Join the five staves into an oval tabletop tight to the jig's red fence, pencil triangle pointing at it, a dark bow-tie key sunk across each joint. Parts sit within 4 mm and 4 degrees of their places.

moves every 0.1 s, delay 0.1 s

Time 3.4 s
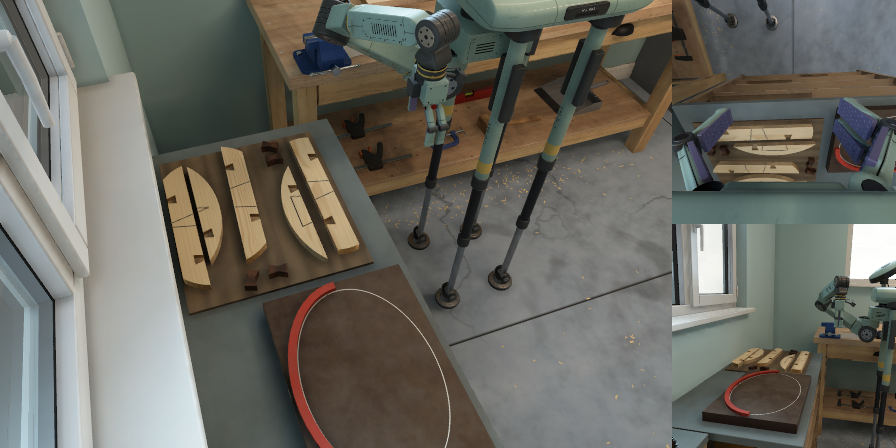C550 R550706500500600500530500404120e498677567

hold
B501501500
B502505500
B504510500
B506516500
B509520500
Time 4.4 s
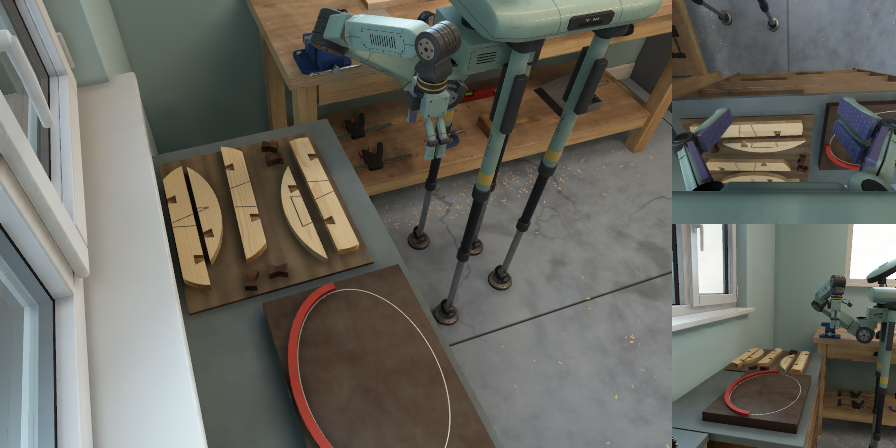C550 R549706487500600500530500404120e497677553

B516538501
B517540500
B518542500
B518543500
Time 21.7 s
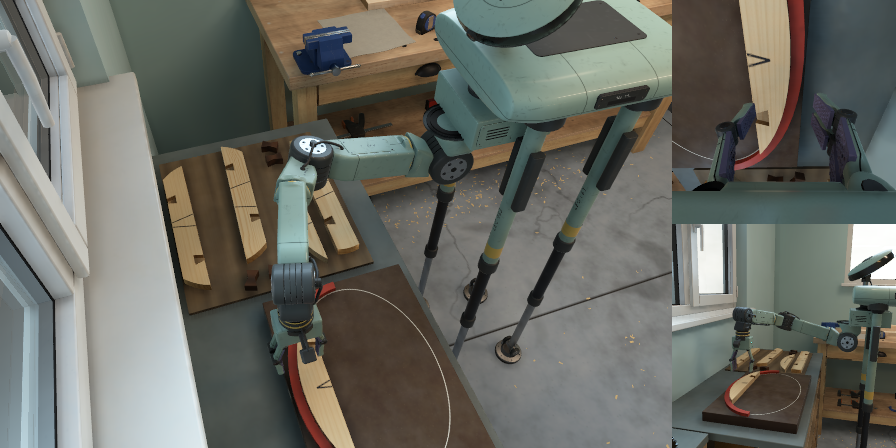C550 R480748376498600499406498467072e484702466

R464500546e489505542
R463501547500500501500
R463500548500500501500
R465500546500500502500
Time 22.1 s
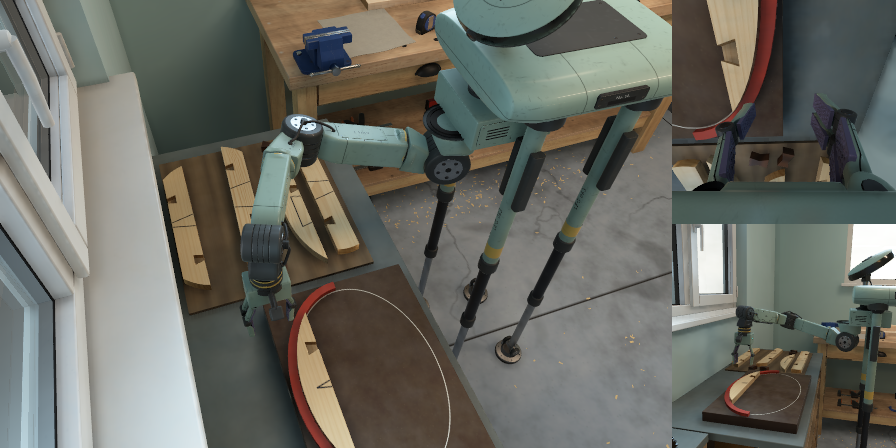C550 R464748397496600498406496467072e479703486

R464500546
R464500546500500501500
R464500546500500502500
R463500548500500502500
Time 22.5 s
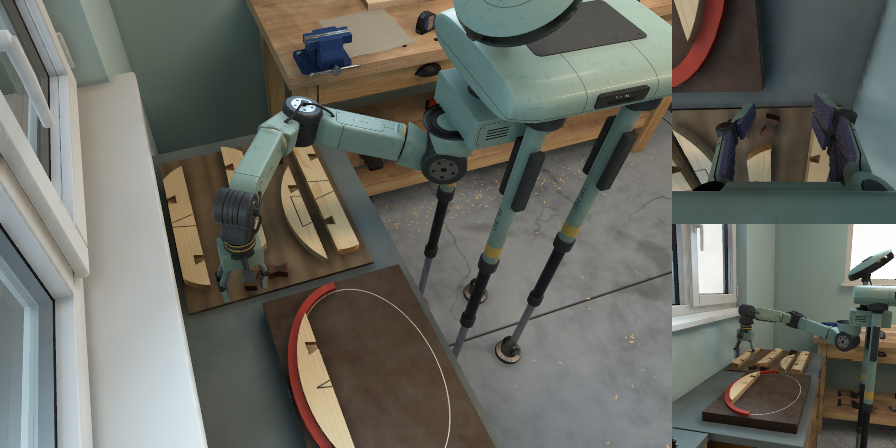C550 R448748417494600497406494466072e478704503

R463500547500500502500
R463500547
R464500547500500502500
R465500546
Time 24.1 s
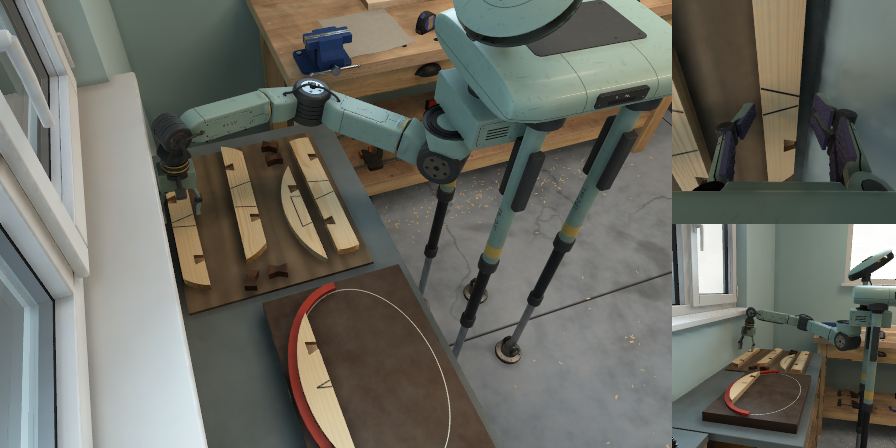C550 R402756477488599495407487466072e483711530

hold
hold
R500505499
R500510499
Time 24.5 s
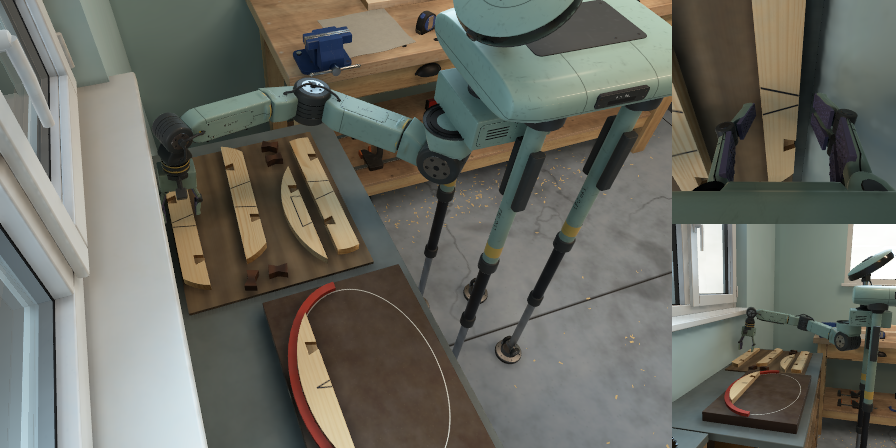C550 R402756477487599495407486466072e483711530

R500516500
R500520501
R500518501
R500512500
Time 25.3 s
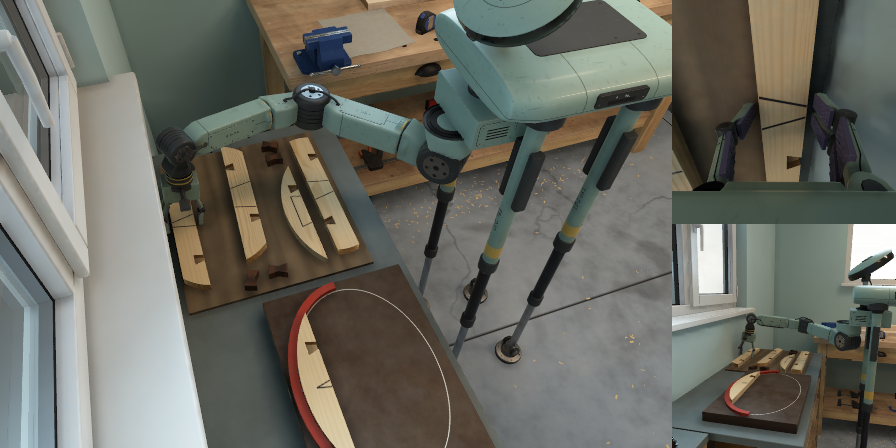C550 R402765477487599495407486466072e483716532

hold
hold
hold
hold
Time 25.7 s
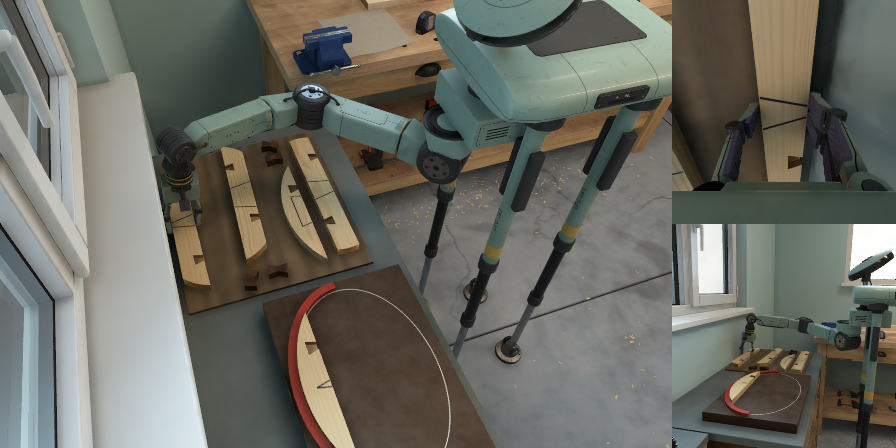C550 R402765477487599496407486467059e483716532

hold
hold
hold
hold
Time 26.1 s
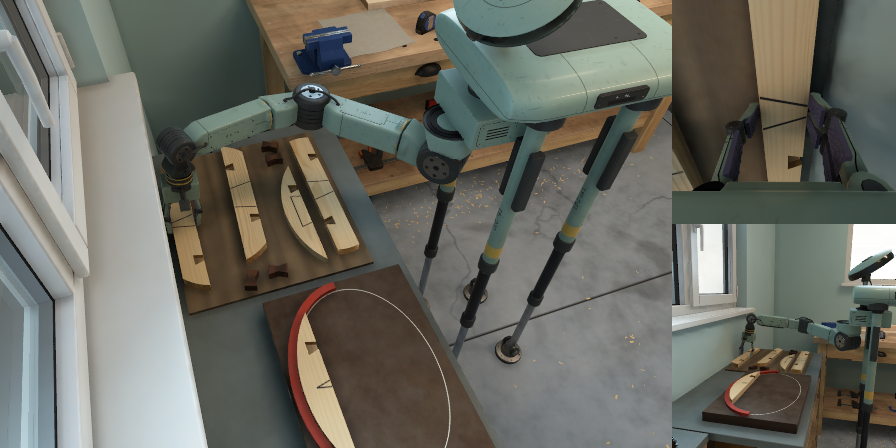C550 R402765477487599496407486467058e483716532

R500493500
R500483500
R501466499
R504454496
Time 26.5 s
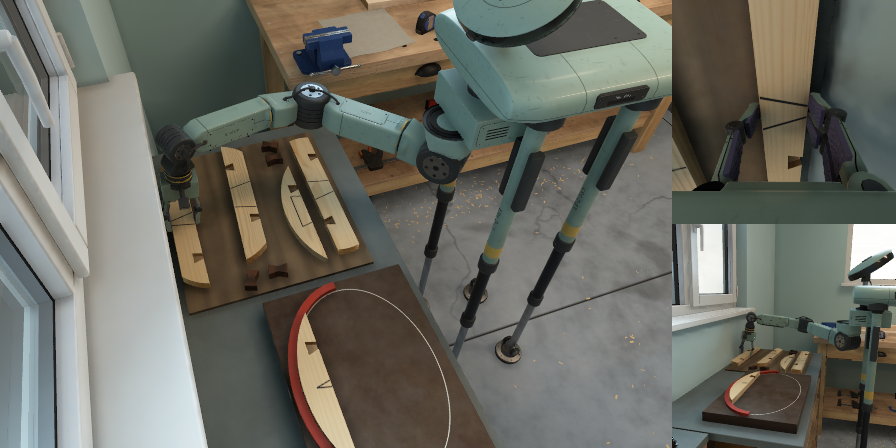C550 R402762477487599495407486467058e483714531

R515456484
R528468472e502487498
R537483463
R541495459
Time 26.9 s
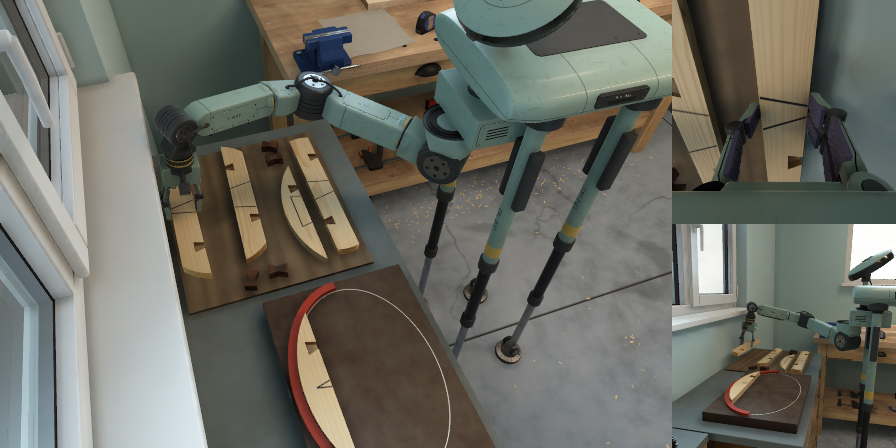C550 R408745470486599496407485467058e484706530

R543500457
R544500456
R544500456
R544500456
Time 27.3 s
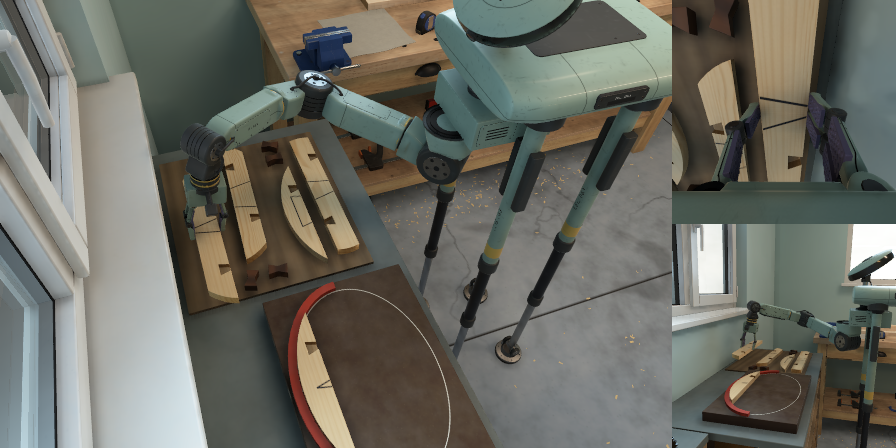C550 R426744452486599496407485467058e484704528

R543500457
R544500456
R544499456
R543499458
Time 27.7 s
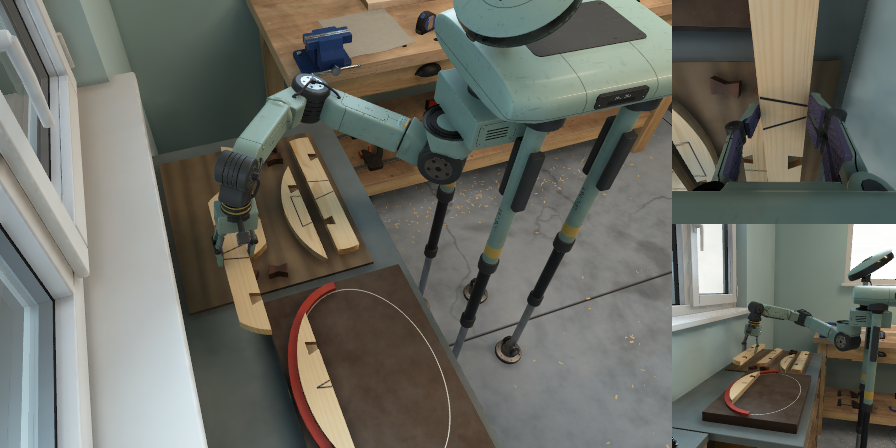C550 R445744433486599496407485467058e482702520

R543500458
R543500457
R543499457e497496461
R542499457e498498459
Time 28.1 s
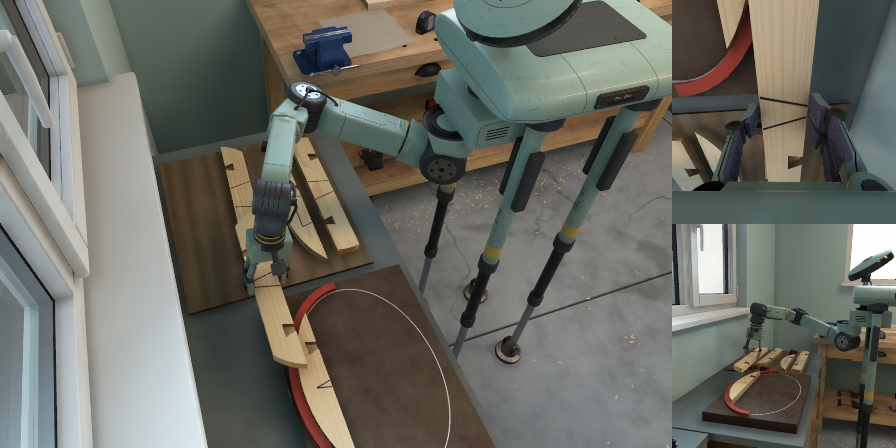C550 R464744414486599496407485467058e480698506

R543499456
R543499457
R542499458
R543499458
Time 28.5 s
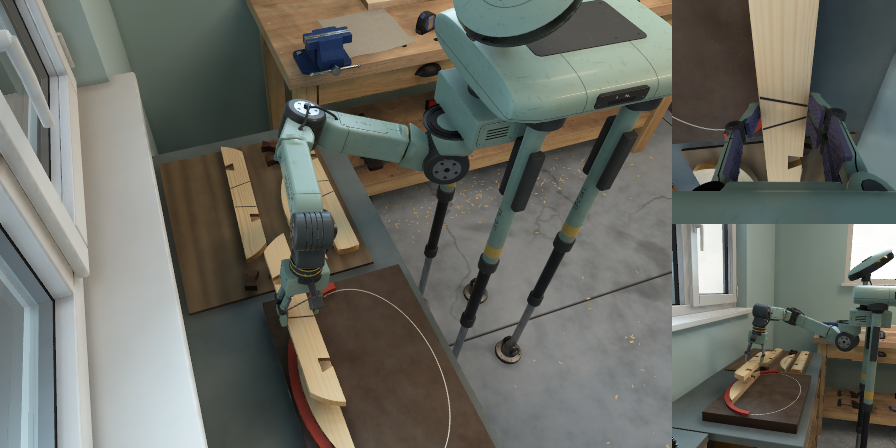C550 R483744396486599496407485467058e480697487

R543499457
R542500458
R536504465
R527508473
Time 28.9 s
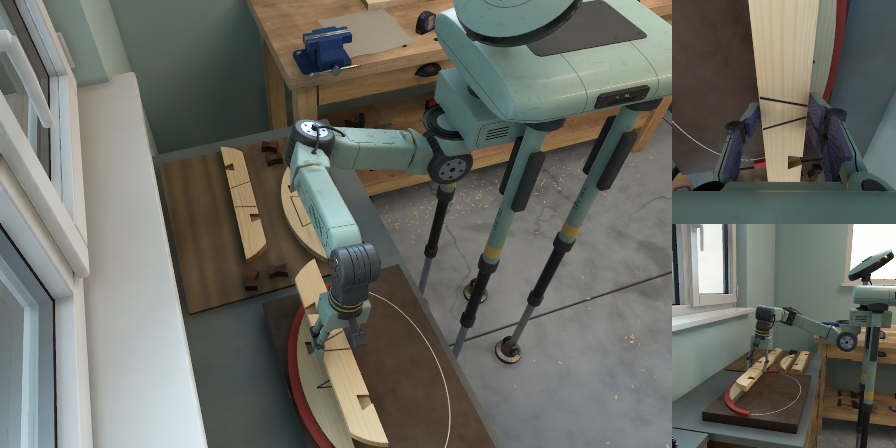C550 R502744377486599496407486467058e486695466

R516515484
R508522493
R502522498
R500516500
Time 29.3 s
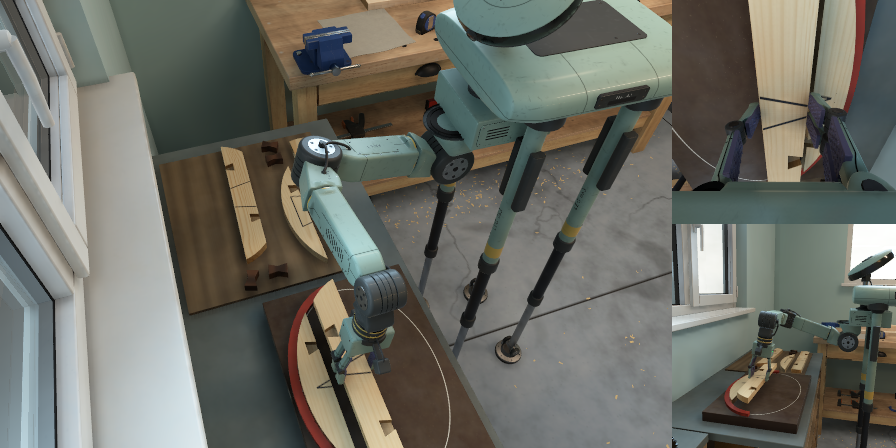C550 R510751369486599495407485467058e489697457

R499508500
R499502500
hold
hold
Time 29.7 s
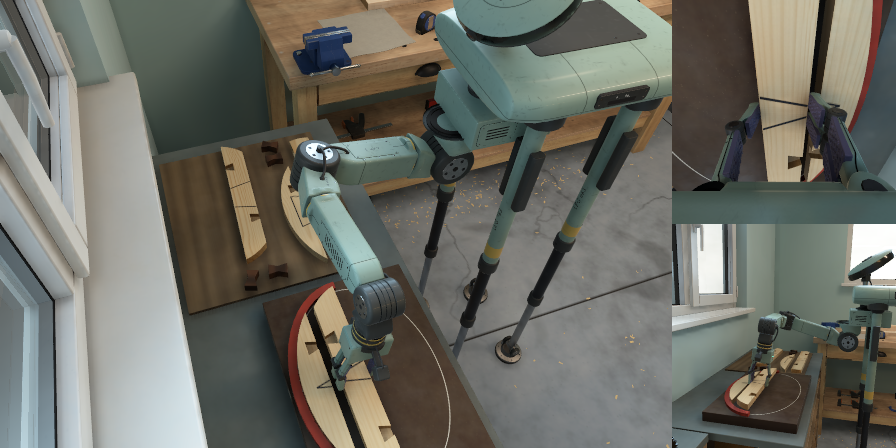C550 R510756369486599495407485467058e488699457

hold
R500502500
R500505500
R500507500
R500507500500500500510
R500504500500500500508
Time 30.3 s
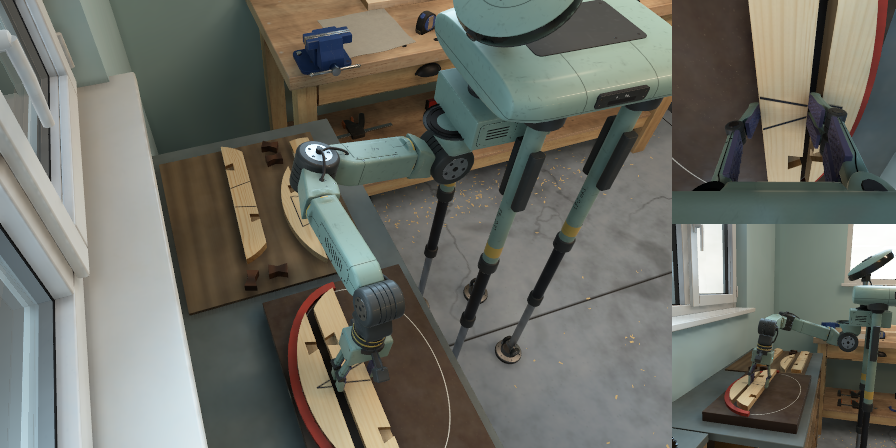C550 R510758369486599495407485467058e488700457

hold
hold
hold
R499497500501500497500
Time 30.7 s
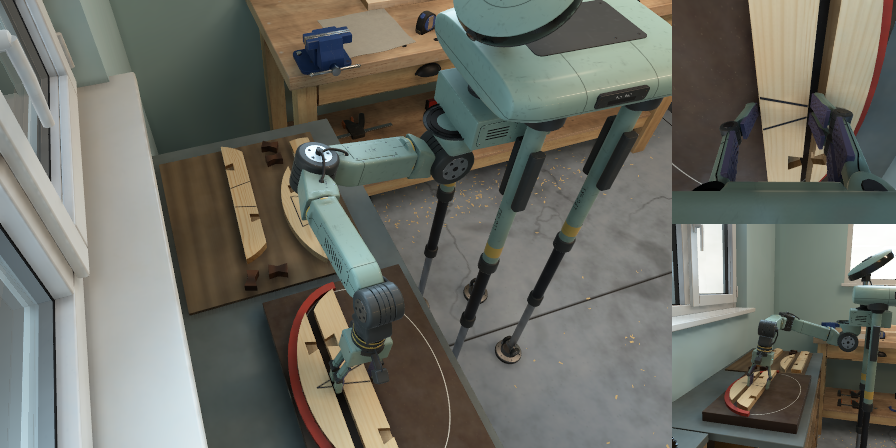C550 R510759369486599495407485467066e488701457

R499494500502500495500
R498494500501500498500
R498496499499500502500
R493498497
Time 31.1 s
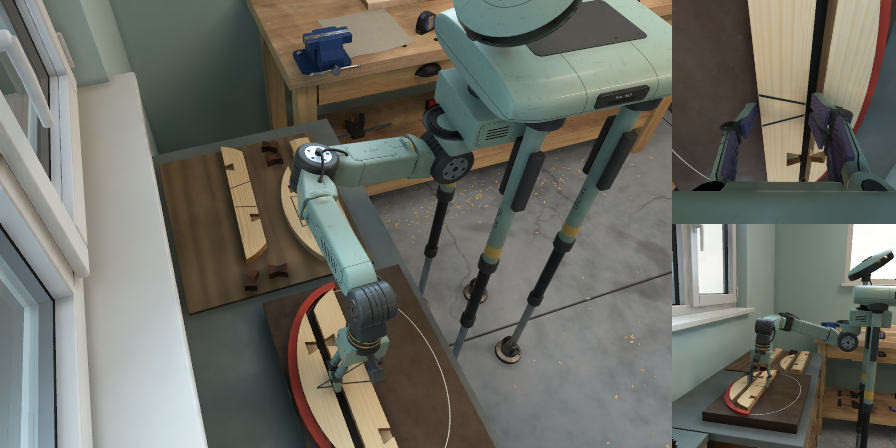C550 R509757369490599497406490467066e488701457

R488499496500500501500
R487500496
R489500496
R492500497
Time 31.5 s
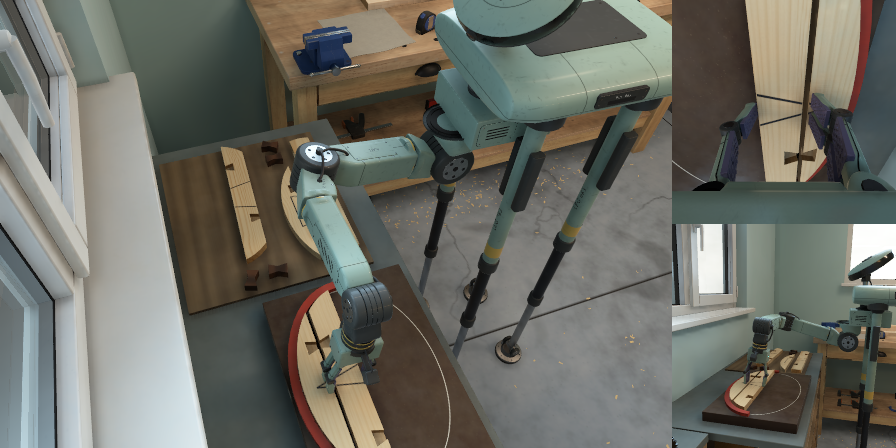C550 R505756367488599496406488467066e488701457

R494500498
hold
hold
R499500500
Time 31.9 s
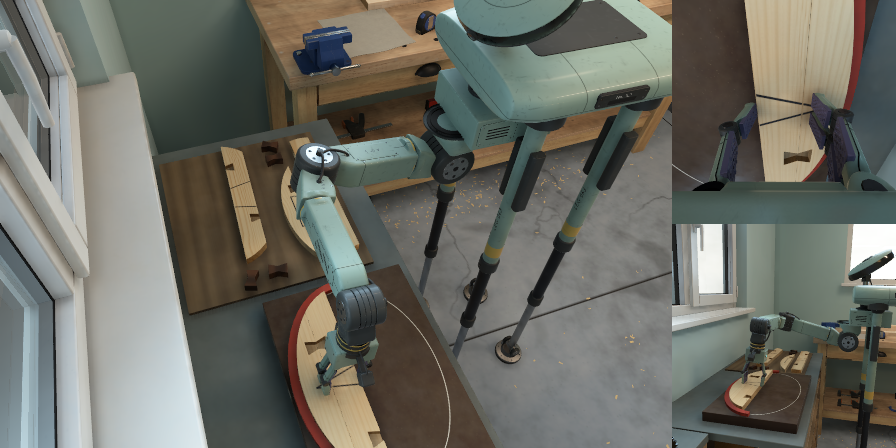C550 R504756367489599496407488466068e488701456

R501499501
R502491502500501497500
R502482506502503493503
R500479519502512492500
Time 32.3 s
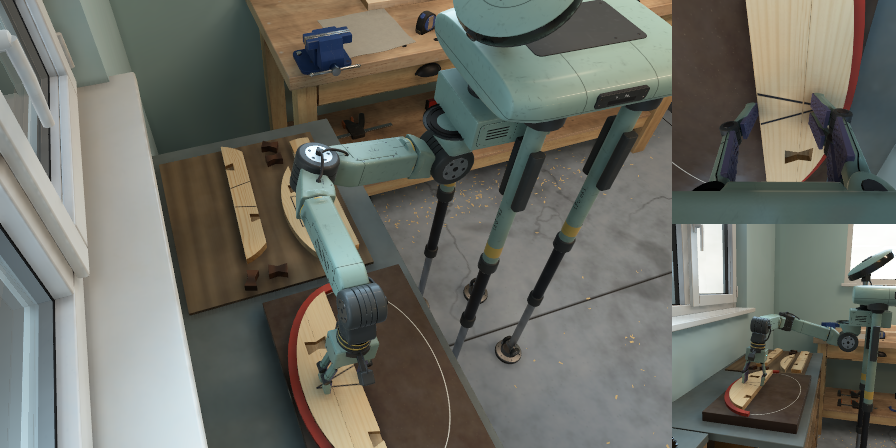C550 R504755367490599496406490467066e488701457

R498483532502521493500
R496490542501526496500
R495497547501529498500e487495544
R495500549501531499500e489495547
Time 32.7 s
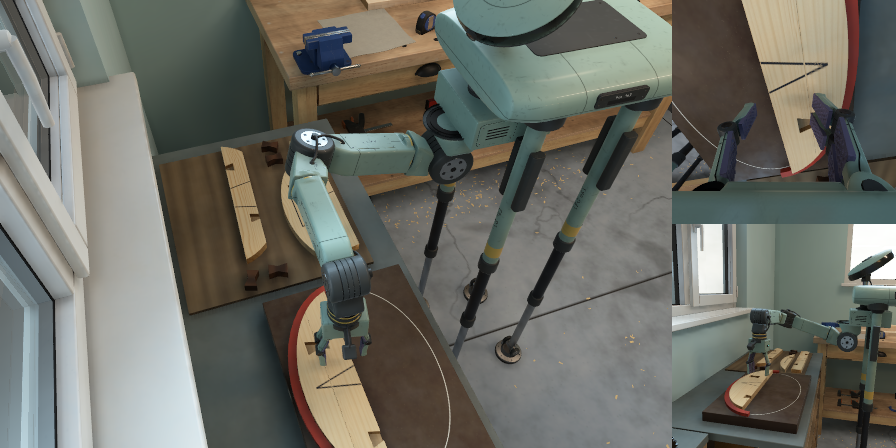C550 R503748379499600499400499493069e485697467

R495500549501531499500e492494547
R496500548501531499500
R496501548501531500500
R496500548501530500500
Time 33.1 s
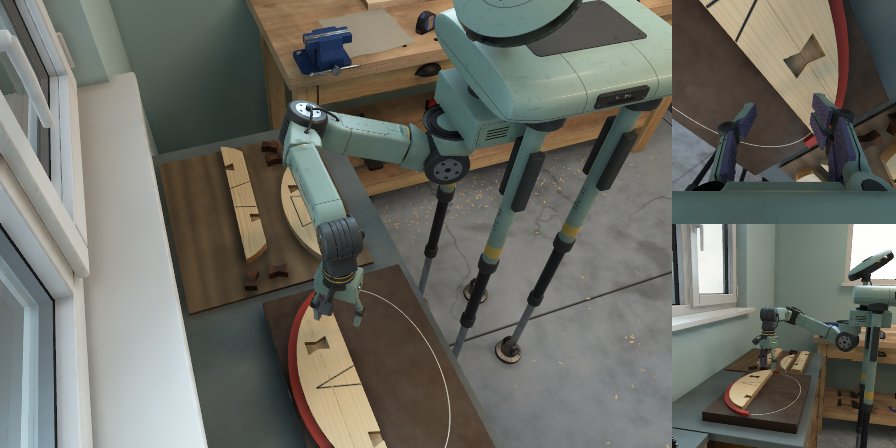C550 R501748400500600499408500539069e481695489

R495500548501530499500
R495501549501531499500e505502549
R496500549501531499500e505510548
R496500549501531499500e510505549
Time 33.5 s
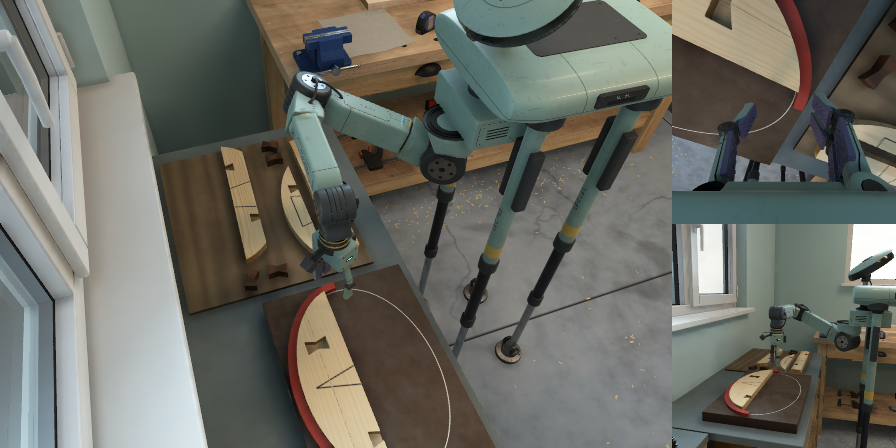C550 R499748421500600499434500575069e483692510

R495500547501530500500e516498549
R495501548501531500500
R495501548501531500500
R495500548501530499500
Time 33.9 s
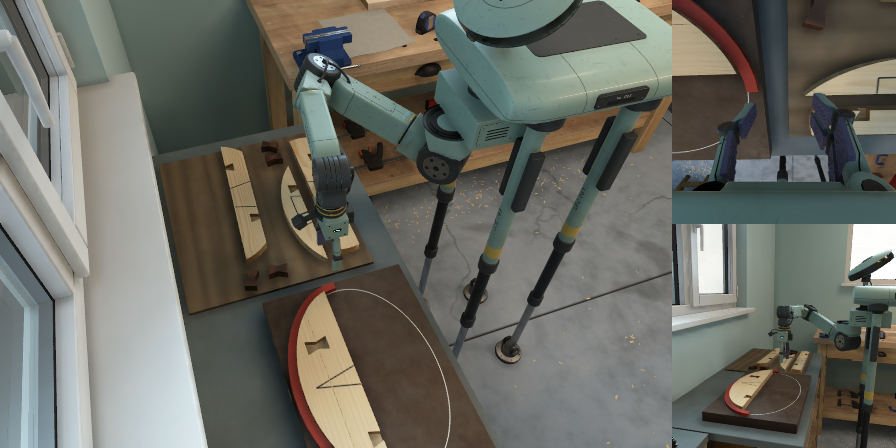C550 R497748442500600499475501597069e489693532

R495500549501530499500
R496500549501531500500
R496500547501530500500e537500541
R495500548501531500500e540503539
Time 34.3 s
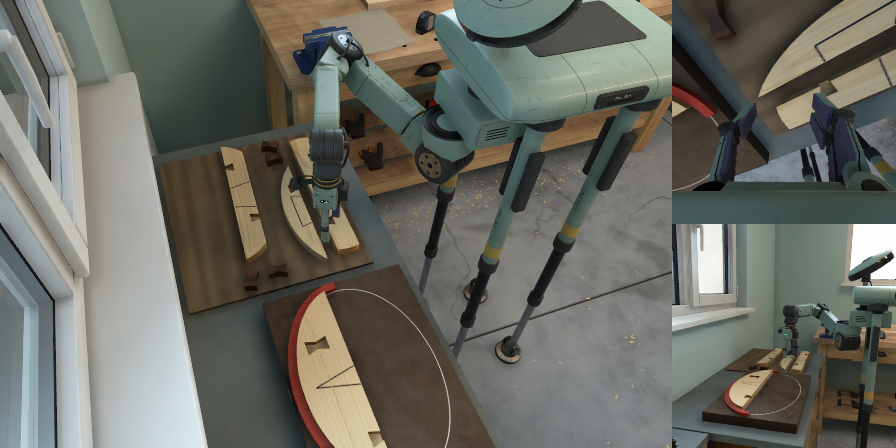C550 R495748463500600499520501598069e504691553

R495501547501530499500
R495500547501530499500
R495500547500530500500
R495500548501530500500
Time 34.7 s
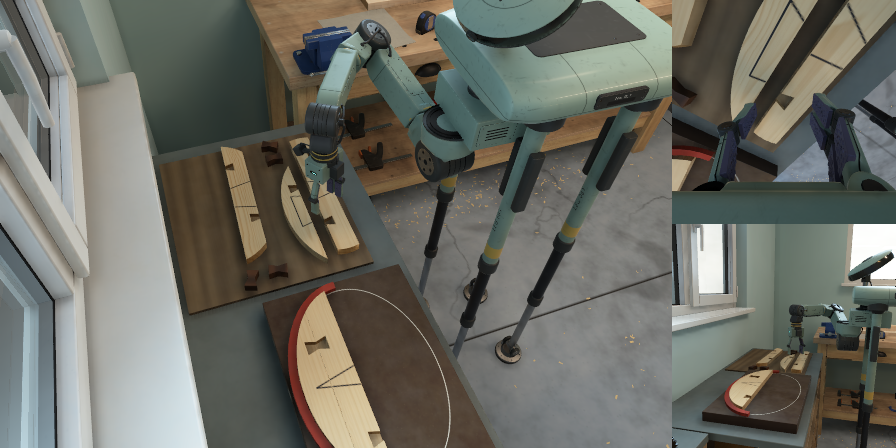C550 R493748484500600500562500578069e523692569

R495501547501530500500
R495509542501527500500
R496517534501522500500
R498519520501513500500e514508507
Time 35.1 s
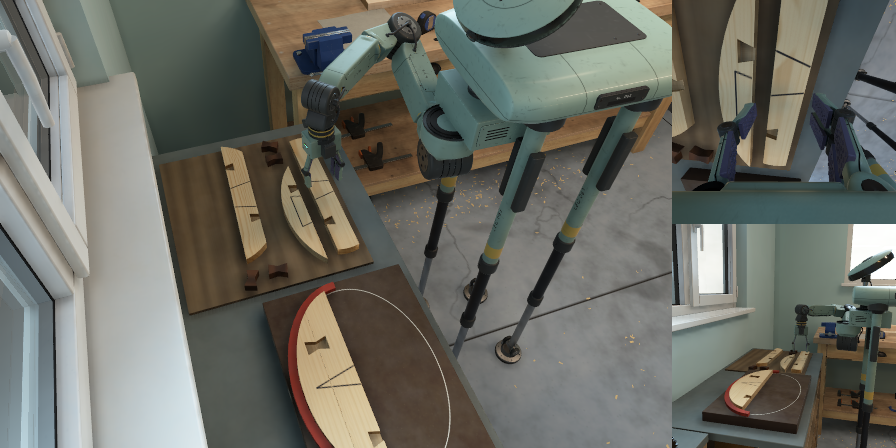C550 R490749504500600500590500544069e542693578

R500516507
R500510501
hold
R500500499500500500500
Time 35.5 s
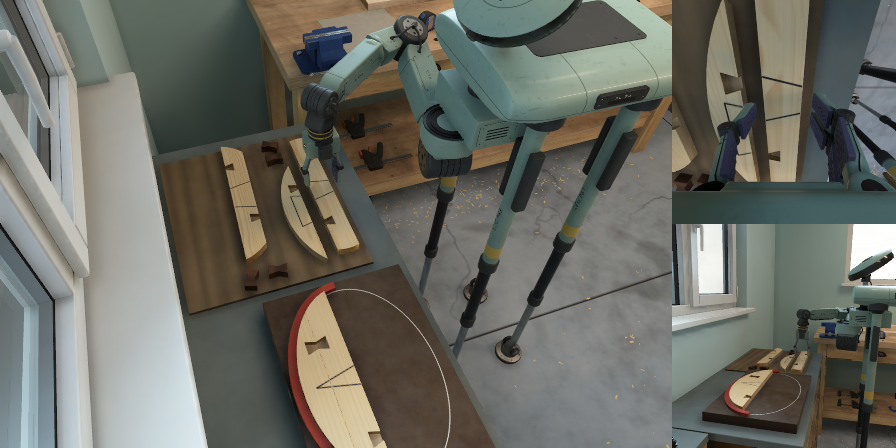C550 R490756509500600500594500534069e546696580

hold
hold
R500509500
R500517501
R500521501
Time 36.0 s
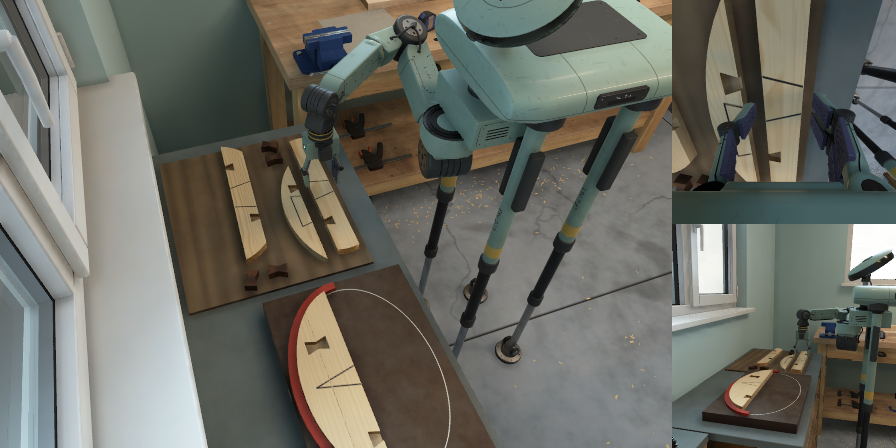C550 R490757509500600500594500533069e546696580

R500519500
R500511500
R500504500
hold
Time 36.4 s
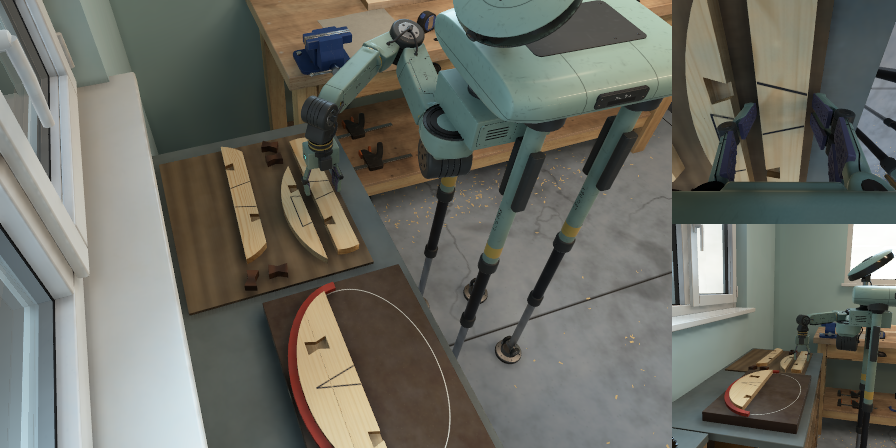C550 R490765509500600500594500534070e545699581

R500500500500500500478
hold
hold
hold
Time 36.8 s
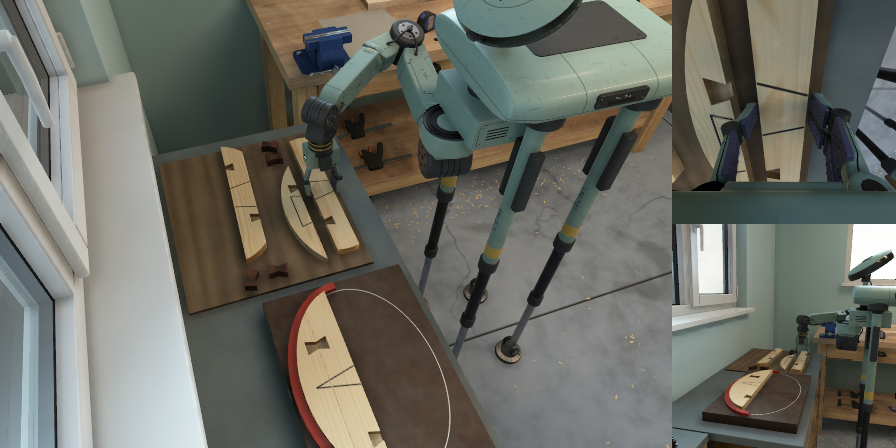C550 R490765509500600500594500534061e545699581

hold
hold
hold
hold
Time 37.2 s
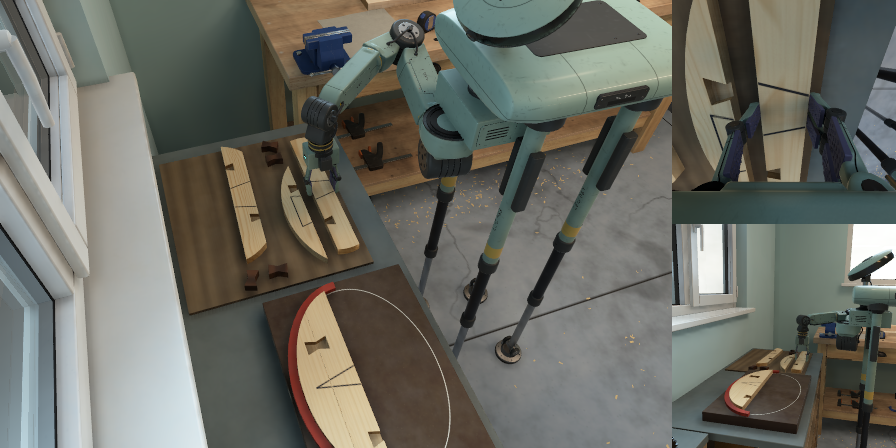C550 R490765509500600500594500534057e545699581

hold
hold
R500493500
R500483500
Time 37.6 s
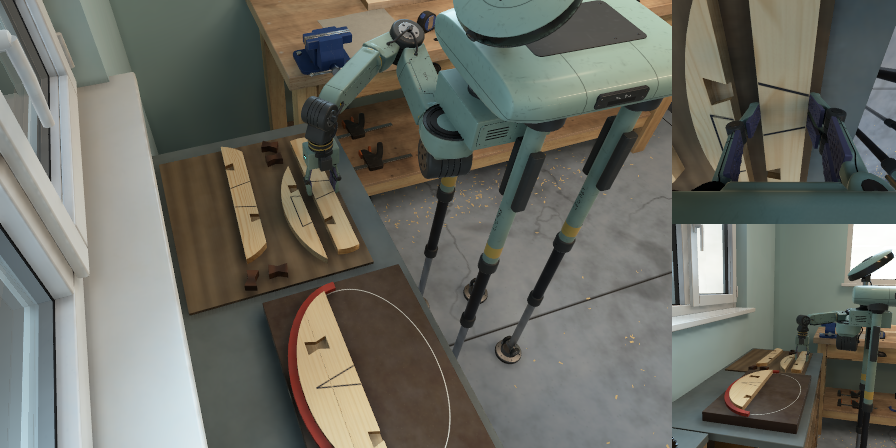C550 R490765509500600500594500534057e545699581

R500468500
R501457496500498500500
R504458483500489500500e489486492
R507468469500479500500
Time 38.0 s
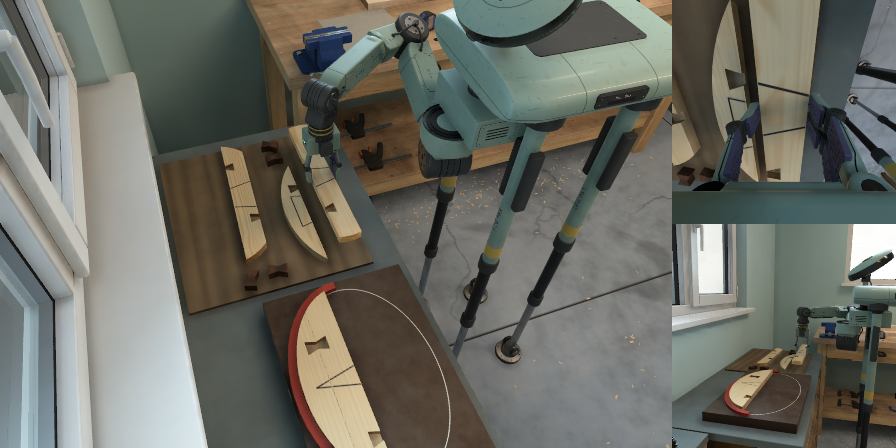C550 R490750508500600500593500536057e546694579

R509482459500473500500
R510495456500471500500
R511500455500470500500
R511500454499470500500
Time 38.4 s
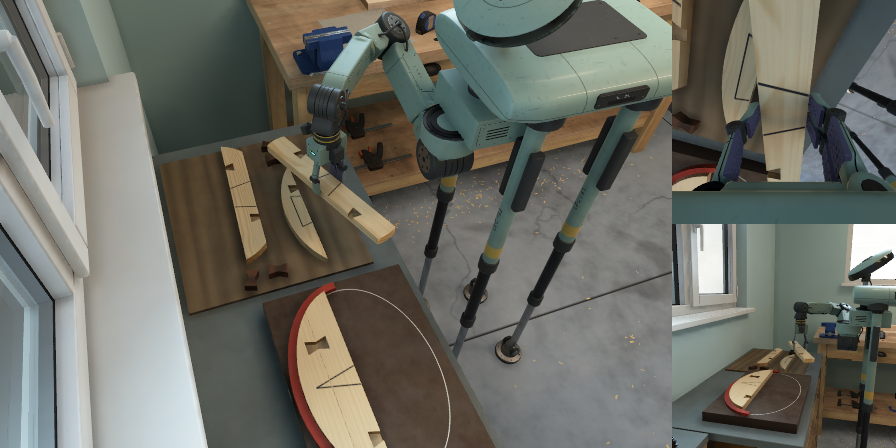C550 R494744490500600501571500571057e533690573

R511499454499469499500
R511499455499470499500e455501468
R511499455499470500500e457501464
R511500455499471500500e460500461
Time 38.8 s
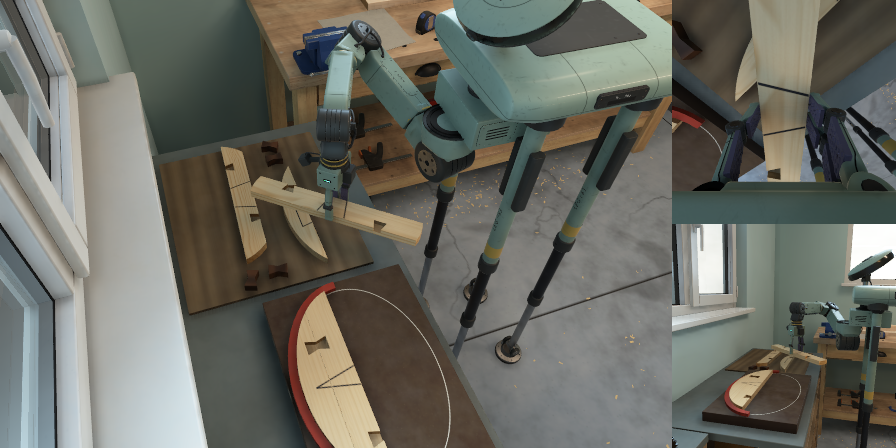C550 R499744470500600501531499595057e513689561

R511500455499470500500
R511499454499470500500
R511499454499470500500
R511499454500470500500
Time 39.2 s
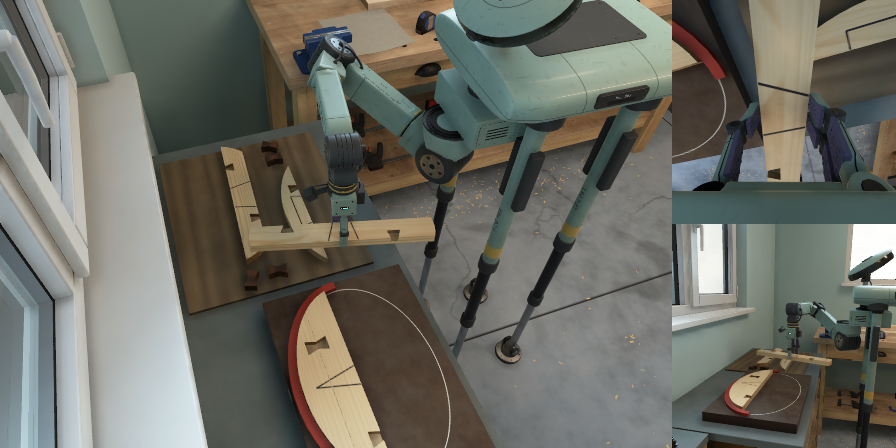C550 R504744450500600500486500599057e497689542

R511499455499470501500
R511499456499470500500
R510499455499470500500e482508449
R510500455499471500500
